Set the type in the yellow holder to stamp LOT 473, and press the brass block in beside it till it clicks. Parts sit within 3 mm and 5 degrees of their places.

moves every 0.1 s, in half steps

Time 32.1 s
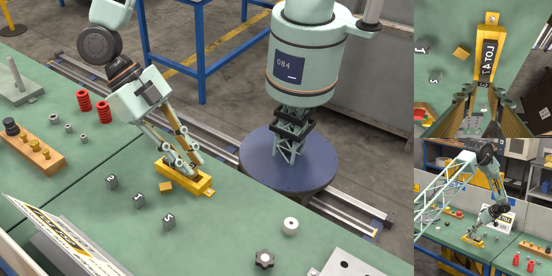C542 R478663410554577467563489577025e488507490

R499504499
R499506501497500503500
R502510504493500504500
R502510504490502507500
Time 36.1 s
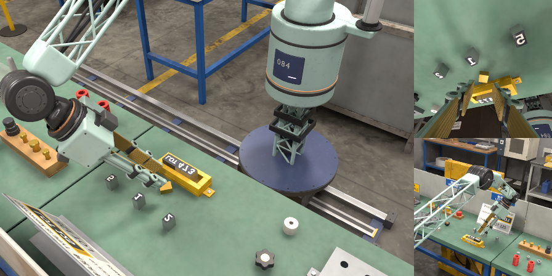C542 R456666405558580515476500597044e479545470

R503518500
R503520500
R501522499
R501522499
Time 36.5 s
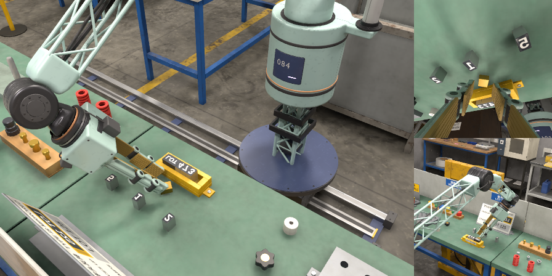C542 R457670405558580515476500597044e479547469

R500522500
R500520500
R500520500499500499493
R500516500
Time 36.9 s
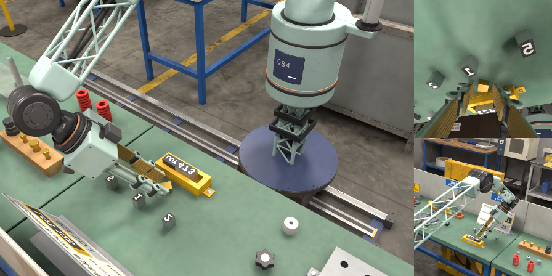C542 R457675405559580515476500597044e478550468

R499514501
hold
hold
hold
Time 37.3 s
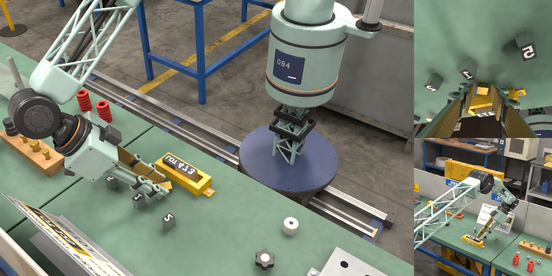C542 R457676405559579514476500597037e478552468

R500500500500500503484
hold
R501498499500500500500
hold
